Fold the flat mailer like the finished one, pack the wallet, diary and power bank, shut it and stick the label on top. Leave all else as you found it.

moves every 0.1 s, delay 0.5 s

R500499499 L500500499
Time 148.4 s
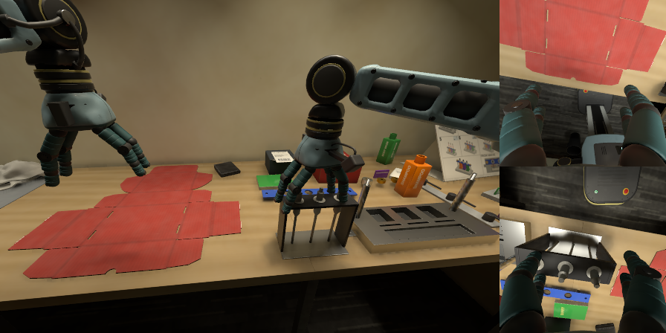C525 R532557330500600500404500473112t519434631i519566631m481566631r481434631e593518287 L432539326500600500596500527112t519566631i519434631m481434631r481566631e420508254 E484526

hold
E503501
E521508
E552519
E586531
L499499498 E611540
E620543
E609539
E580529
R499500499
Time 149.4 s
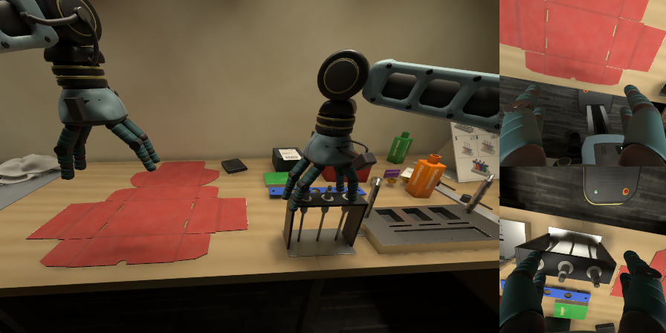C527 R539556328500600500402500480112t519434631i519566631m481566631r481434631e596518280 L439538331500600500598500520112t519566631i519434631m481434631r481566631e422508260 E488527

hold
hold
hold
hold
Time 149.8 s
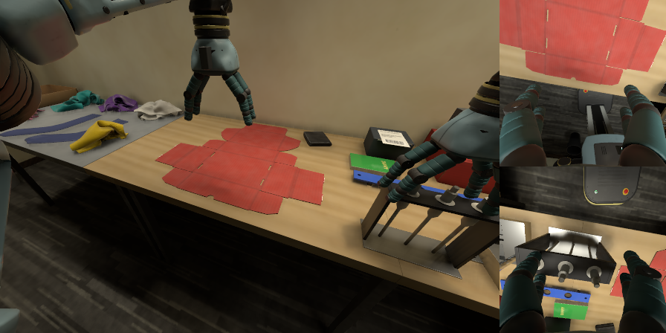C537 R579553301500600500403500526112t519434631i519566631m481566631r481434631e609514232 L490535348500600500597500474112t519566631i519434631m481434631r481566631e444504293 E515537

hold
hold
R499498499 L499499499
R499495499e500495501 L499495499e501496501
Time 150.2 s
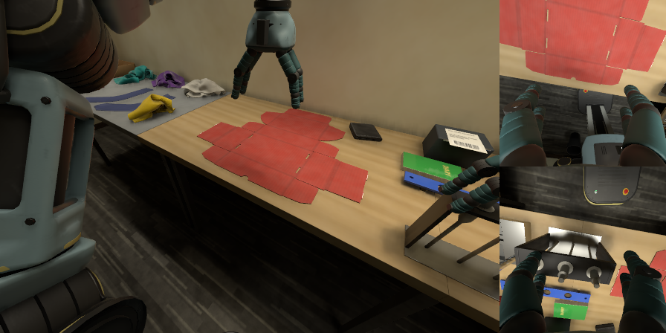C540 R589552288500600500409500541112t519434631i519566631m481566631r481434631e608513215 L509534349500600500591500459112t519566631i519434631m481434631r481566631e454503301 E524540

R499490499e500490501 L499490499e501491501
R499484499e500484501 L499484499e501485501
R499479499e500479501 L499479499e501480501
R499473499e499475502 L499474499e502476501
R499468500e499472502 L499469499e504474500
R499466500e499472502 L499467499e505474500
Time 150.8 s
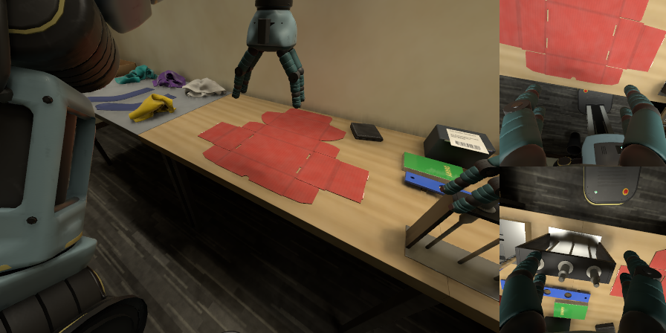C540 R589551287500600500409500541112t519434631i519566631m481566631r481434631e608514215 L509533348500600500591500459112t519566631i519434631m481434631r481566631e454504301 E524540

R499469499e499472502 L499469499e504474501
R499472499e500473501 L499472499e502474501
R499474499e500473501 L499473499e501474501
R499473499e500473501 L499473499e502474501
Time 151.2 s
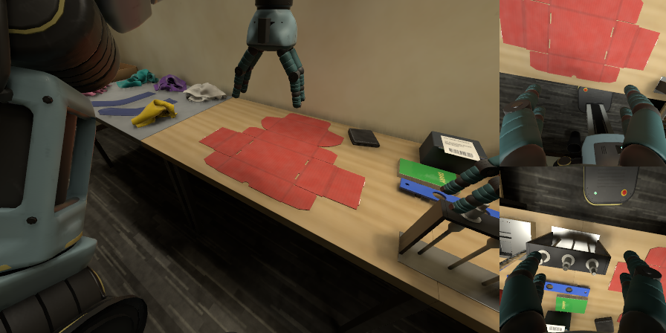C540 R589551287500600500409500541112t519434631i519566631m481566631r481434631e608514215 L509533348500600500591500459112t519566631i519434631m481434631r481566631e454505301 E524540

R499474499e500473501 L499474499e501474501
R499473499e500473501 L499473499e501474501
R499472499e500473501 L499472499e502474501
R499473499e500473501 L499473499e502474501
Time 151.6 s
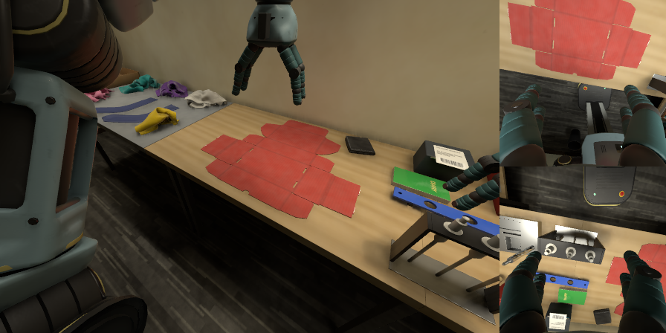C540 R589550287500600500409500541112t519434631i519566631m481566631r481434631e608514215 L509532348500600500591500459112t519566631i519434631m481434631r481566631e455505301 E524540

R499472499e500473501 L499473499e502474501
R499474499e500473501 L499474499e501474501
R499473499e500473501 L499473499e501474501
R499473499e500473501 L499473499e501474501
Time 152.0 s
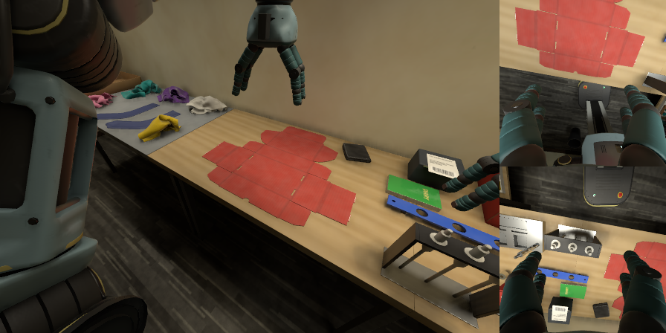C540 R589550287500600500409500541112t519434631i519566631m481566631r481434631e608514215 L509532348500600500591500459112t519566631i519434631m481434631r481566631e455505301 E524540

R499472500e500473502 L499473499e501474501
R499473500e500473502 L499473499e501474501
R499472499e500473502 L499473499e501474501
R499472499e500473501 L499473499e501474501
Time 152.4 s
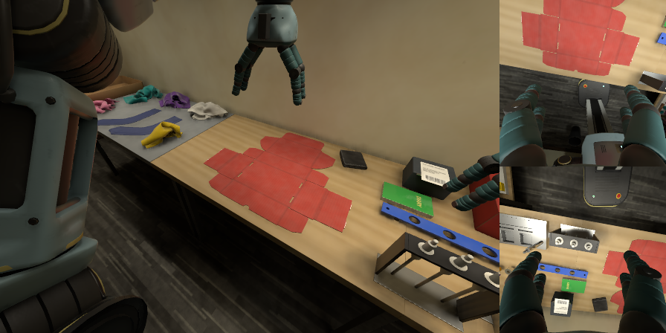C540 R589550287500600500409500541112t519434631i519566631m481566631r481434631e608514215 L509532348500600500591500459112t519566631i519434631m481434631r481566631e455504301 E524540

R499472499e500473501 L499472499e502474501
R499473499e500473501 L499473499e501474501
R499473499e500473501 L499473499e501474501
R499475499e500473501 L498475499e500473501
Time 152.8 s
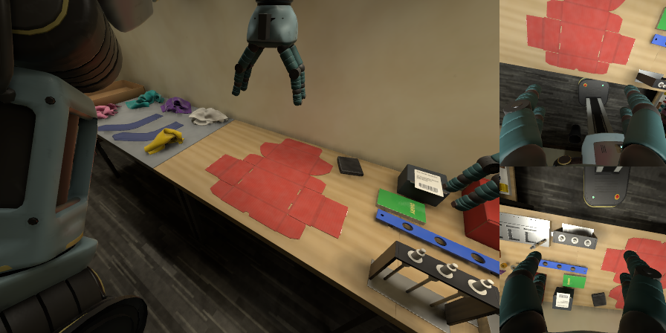C540 R589550288500600500409500541112t519434631i519566631m481566631r481434631e608514215 L509532348500600500591500459112t519566631i519434631m481434631r481566631e455505301 E524540

R499478499e501474500 L498478499e498473501
R499484499e501480501 L498484499e498479501
R499490499e500488501 L499490499e500488501
hold
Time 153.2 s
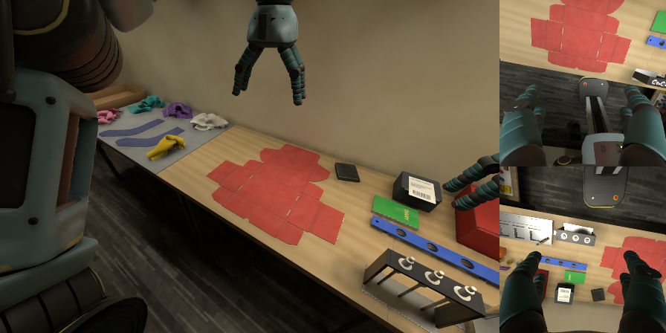C540 R589550287500600500409500541112t519434631i519566631m481566631r481434631e608514215 L509532348500600500591500459112t519566631i519434631m481434631r481566631e455505301 E524540

hold
hold
hold
hold
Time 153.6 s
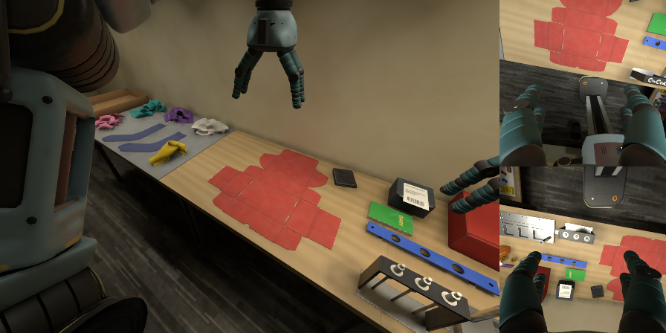C540 R589552287500600500409500541112t519434631i519566631m481566631r481434631e608514215 L509534348500600500591500459112t519566631i519434631m481434631r481566631e454504301 E524540

B501502499
B503510497
B507521493
B510532490
B514542487
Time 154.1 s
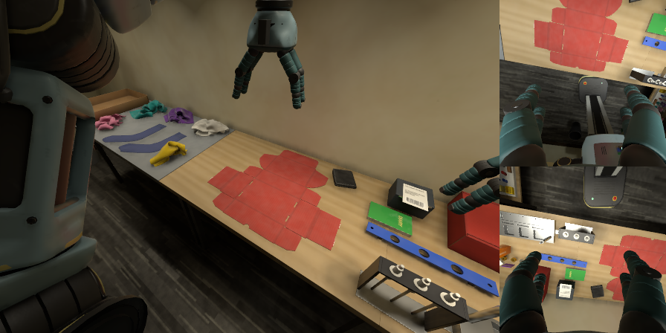C540 R589552287500600500409500541112t519434631i519566631m481566631r481434631e608513215 L509534348500600500591500459112t519566631i519434631m481434631r481566631e454503301 E524540

B517551484
B519557481
B520562480
B522565479
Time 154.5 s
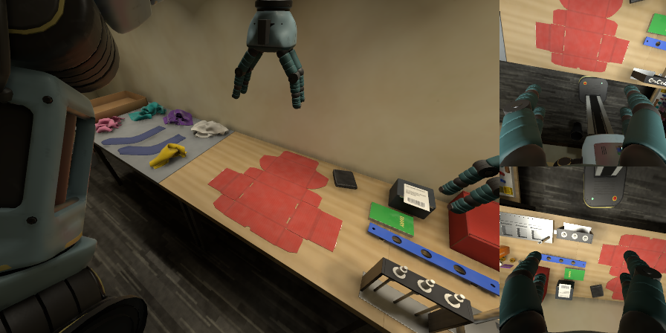C540 R588552288500600500409499541112t519434631i519566631m481566631r481434631e608513216 L509533349499600500591501459112t519566631i519434631m481434631r481566631e453503301 E524540

B523566479
B522564479
B520561480
B519557481
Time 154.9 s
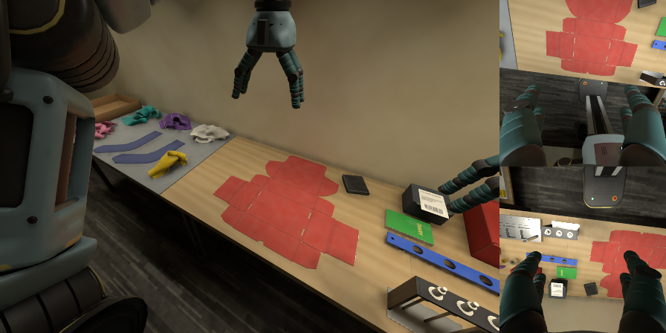C540 R589552288500600500409500541112t519434631i519566631m481566631r481434631e610513214 L509534349500600500591500459112t519566631i519434631m481434631r481566631e456503299 E524540

B517550484
B514542487
B510532490
B507521493
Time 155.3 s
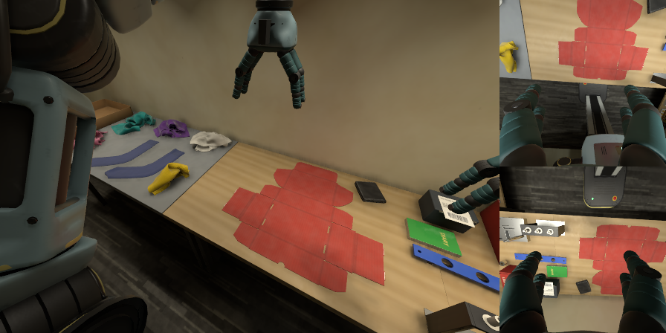C540 R589551287500600500409500541112t519434631i519566631m481566631r481434631e611513213 L509534349500600500591500459112t519566631i519434631m481434631r481566631e457503298 E524540

B503510496
hold
hold
hold
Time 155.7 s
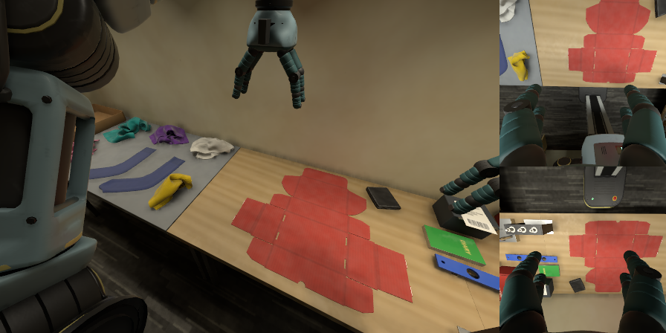C540 R589551287500600500409500541112t519434631i519566631m481566631r481434631e610513213 L509534348500600500591500459112t519566631i519434631m481434631r481566631e456503299 E524540

hold
hold
hold
hold
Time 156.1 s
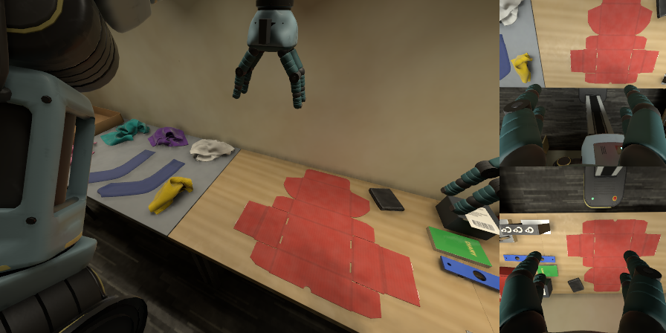C540 R589551287500600500409500541112t519434631i519566631m481566631r481434631e608513214 L510534348500600500591500459112t519566631i519434631m481434631r481566631e454503301 E524540

hold
hold
hold
hold
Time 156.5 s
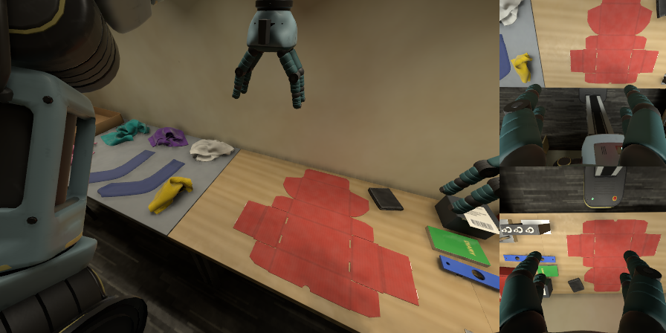C540 R589551287500600500409500541112t519434631i519566631m481566631r481434631e608513215 L509534348500600500591500459112t519566631i519434631m481434631r481566631e454503301 E524540

E494504
E473517
E443536
E418553
E410558
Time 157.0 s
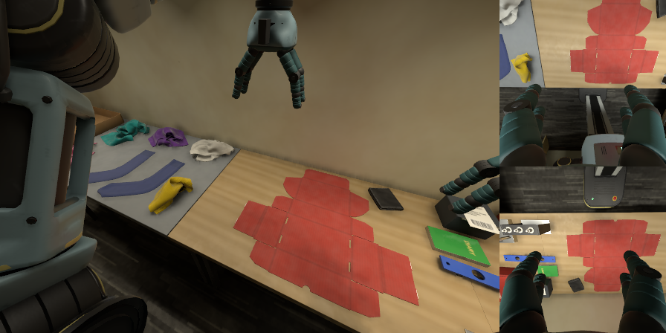C540 R589551287500600500409500541112t519434631i519566631m481566631r481434631e608513215 L509534348500600500591500459112t519566631i519434631m481434631r481566631e454503301 E524540

E426548
hold
hold
hold
